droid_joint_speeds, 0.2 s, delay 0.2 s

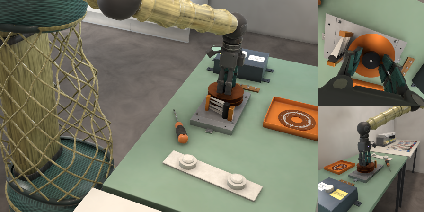R joints 88 23 69 87 -91 -68 63, 785 -2 913, 0 0 -100, -3 100 0, 56. Torso joints 803. Camera 1088 -1362 1701, -32 78 -54, 92 40 3

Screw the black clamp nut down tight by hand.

[-0.03, -0.01, 0.00, -0.03, -0.01, 0.01, -1.91, 0.50, 0.023]
